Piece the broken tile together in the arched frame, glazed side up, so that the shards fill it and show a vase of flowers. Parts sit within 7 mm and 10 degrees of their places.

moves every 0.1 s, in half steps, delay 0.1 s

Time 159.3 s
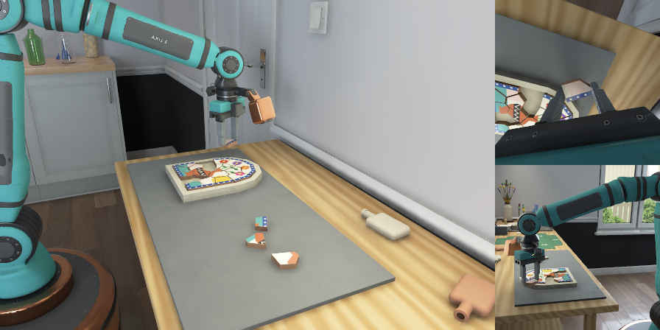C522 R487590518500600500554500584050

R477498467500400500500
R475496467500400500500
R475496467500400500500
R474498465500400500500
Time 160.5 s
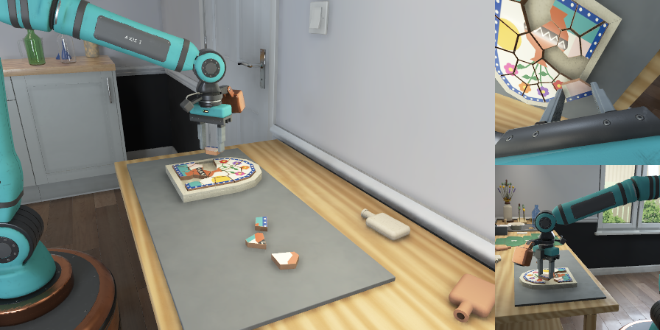C522 R476590501500600500408500538050

R479508469500412500500
R481512475500426500500
R485514483500448500500
R489512488500466500500
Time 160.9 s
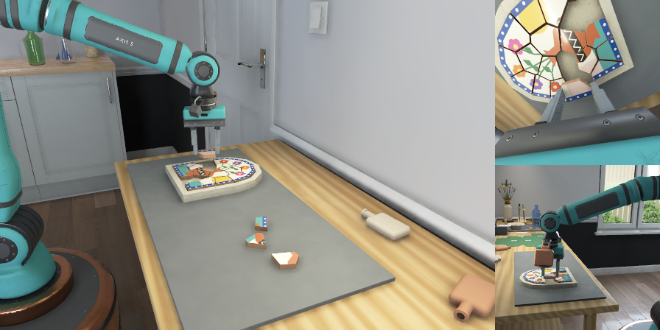C522 R473592496500600500401500487050

R494508494500480500500
R496504496
hold
hold
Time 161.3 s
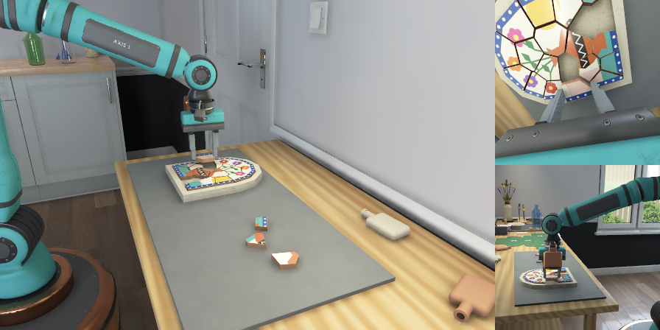C522 R471594494500600500404500471050

R498498500
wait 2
R498500500500498500500
R498504500
R498508500
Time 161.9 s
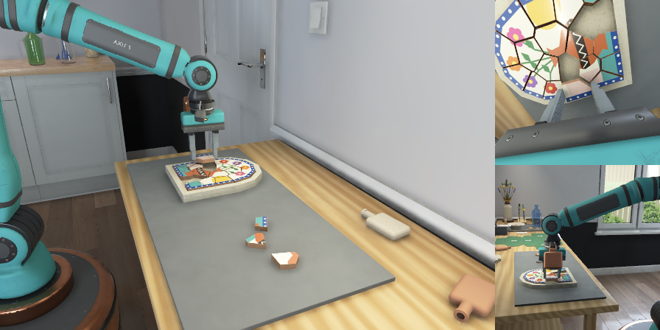C522 R472594494500600500404500471050

R498510500
R498510500
R498510500
hold
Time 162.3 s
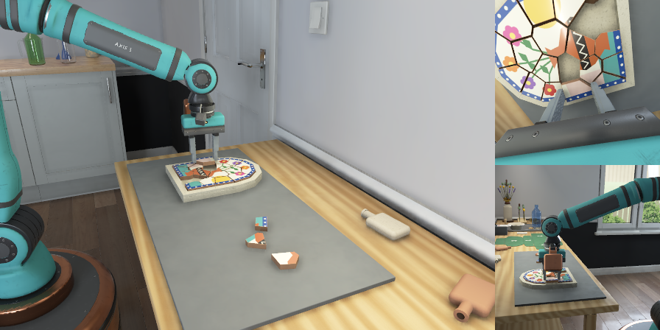C522 R472596494500600500405500470050

hold
hold
hold
R498496500500500500510
R498496500500500500505
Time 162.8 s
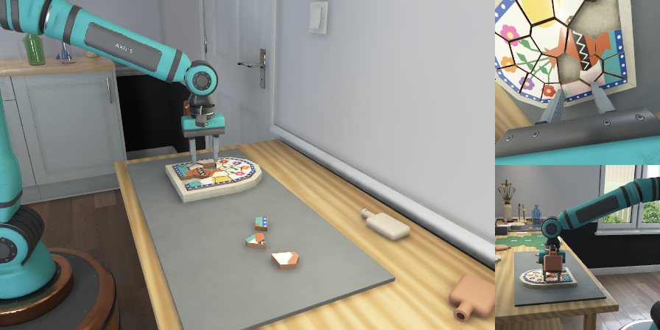C522 R472597494500600500405500470050

hold
hold
R496494500
R496488500
R500480494
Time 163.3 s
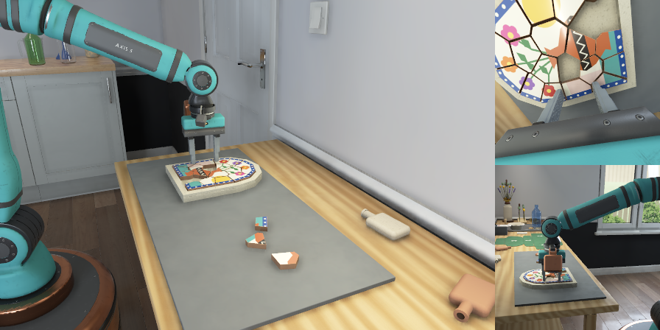C522 R472597494500600500405500470055

R505472482
R516470461
R527470437500498500500
R540476408
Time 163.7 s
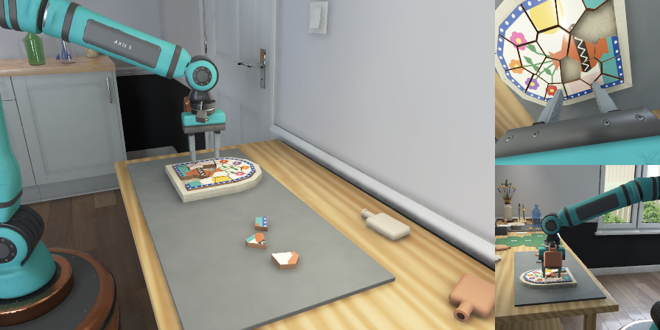C522 R473593492500600501405500470055

R553482382498496498500
R560488365498496498500
R564492357498494498500
R566496353
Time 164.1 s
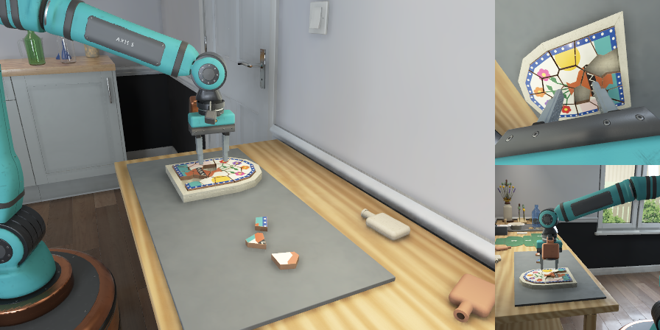C522 R481590475500600501405500468055

R566498351498494500500
R566498351
R566498351498494500500
R566498351
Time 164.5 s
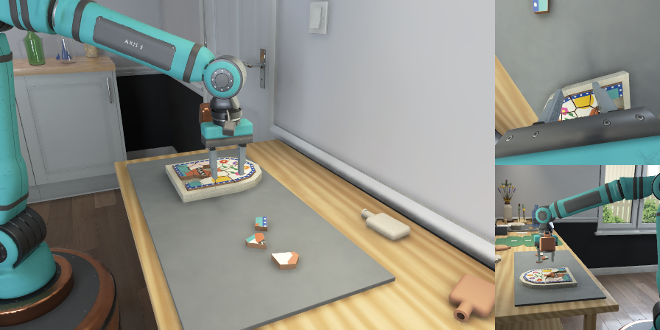C522 R492590451500600501406500465055

R566498351498494498500
R566498351
R568498353498494498500
R568500353
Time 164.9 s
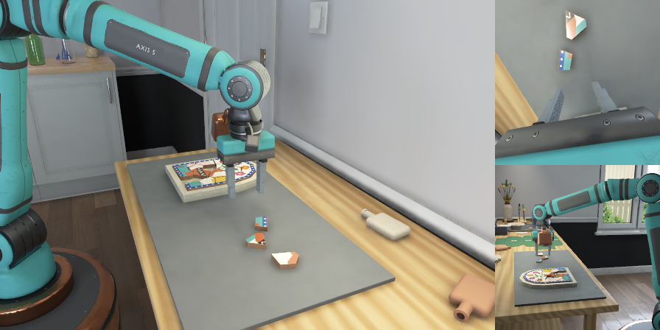C522 R503590426500600501407500463055

R568504353498496500500
R560510361500496500500
R553518380500496500500
R540524408
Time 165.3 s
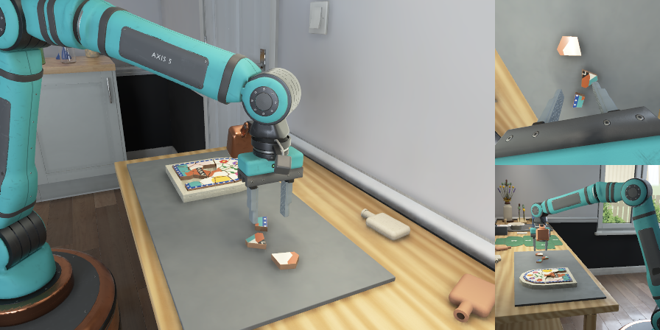C522 R514591402500600501408500460055

R527524437
R516520461
hold
R502504492
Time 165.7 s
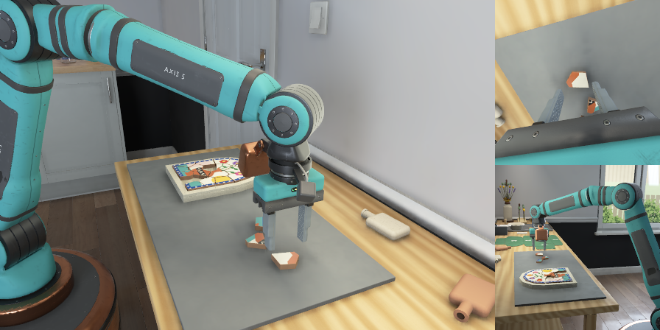C522 R520595389500600501409500459055

hold
hold
R498498500
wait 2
R498510500
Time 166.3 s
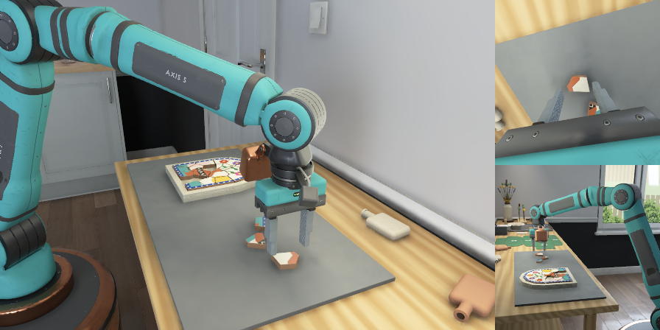C522 R520596388500600501409500459055

R498522500
R498528500
R498524500
R498516500
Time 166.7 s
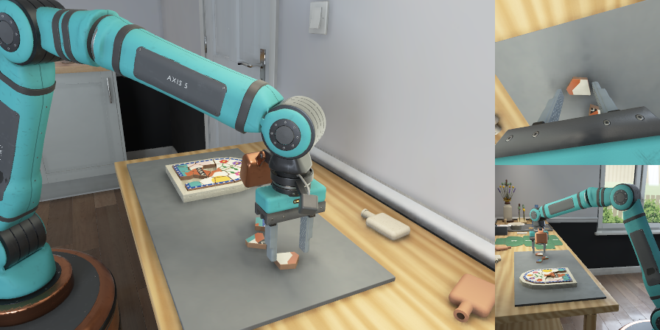C522 R521600388500600501409500459055

R498510500
hold
R498502500498500500485
hold
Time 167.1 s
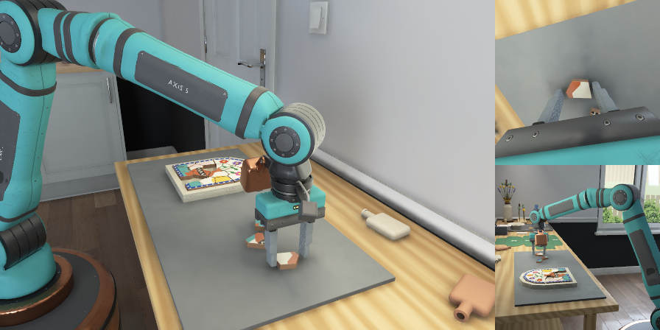C522 R521602388500600500409500459055

hold
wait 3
R496496500
R496486500
R496474502
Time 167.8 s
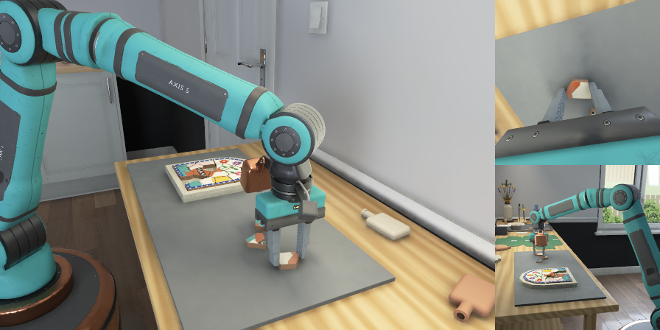C522 R521602388500600500409500459044

R493458512502506500500
R485448527500512498500
R474446551500526498500
R461452578500538500500
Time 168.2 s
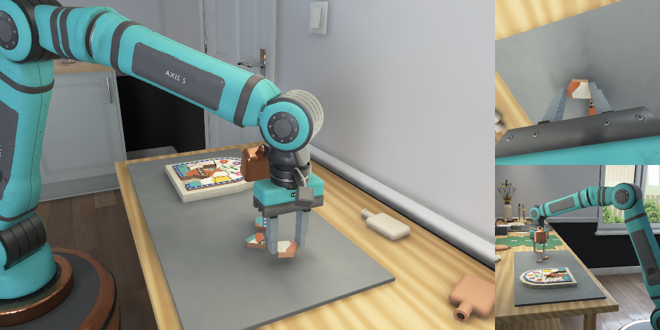C522 R519596391500600500407500463044

R449464606500552500500
R438476629502562500500
R430486643502570500500
R428492649502572500500
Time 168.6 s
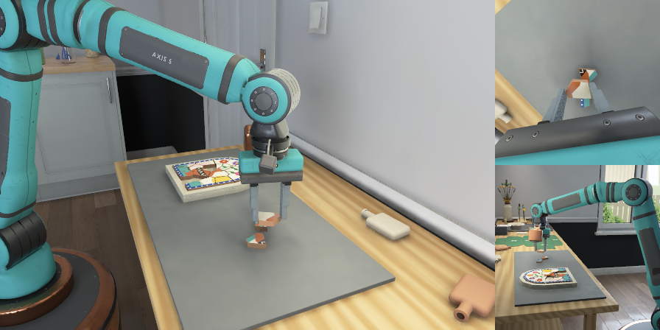C522 R511590408500600499400500492044

R428496649502572500500
R428496649502572500500
R426496649502574500500
R426496649502574500500
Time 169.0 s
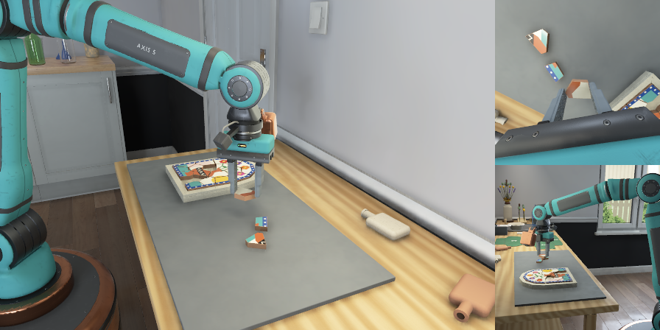C522 R500590433500600500406500534044

R428498649502574500500
R428498649502574500500
R429500651502574500500
R430502647500572500500
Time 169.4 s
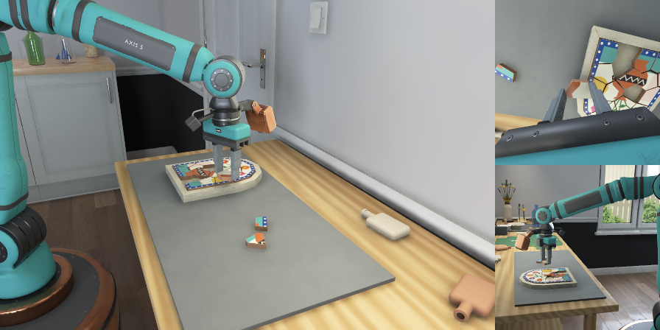C522 R488590458500600500429500570044

R438508631500564500500
R447512608502552500500
R461514578502538500500
R472514551502526500500
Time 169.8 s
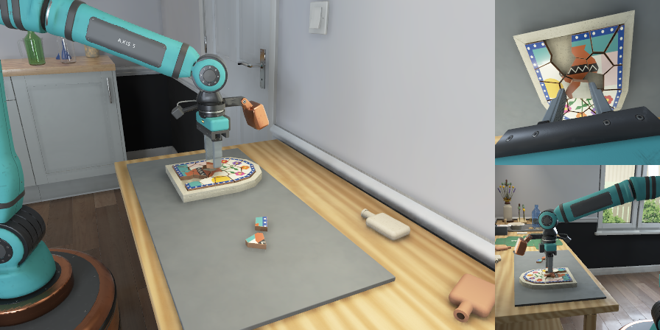C522 R479592479500600500457500590044

R485510529
R493506514
hold
hold
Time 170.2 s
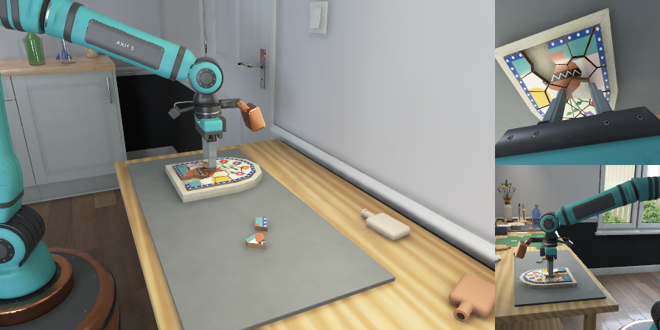C522 R476594484500600500465500594044

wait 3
R498500500
R498504500
R498508500
R498510500
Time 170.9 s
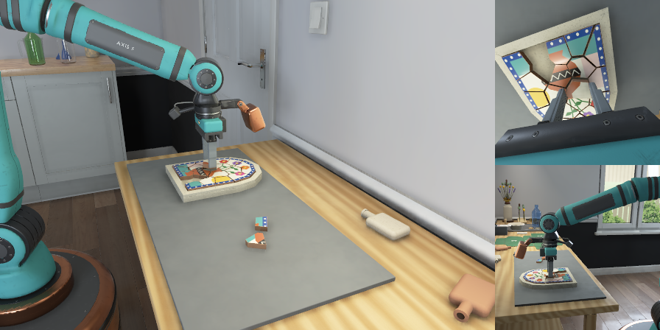C522 R476594484500600500465500594044

R498510500
R496508498
hold
hold
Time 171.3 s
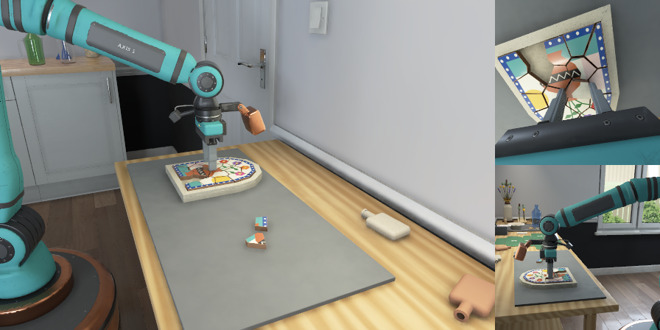C522 R476597484500600500465500594044

R498498500
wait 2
R498498500500500500510
R498498500500500500505
hold
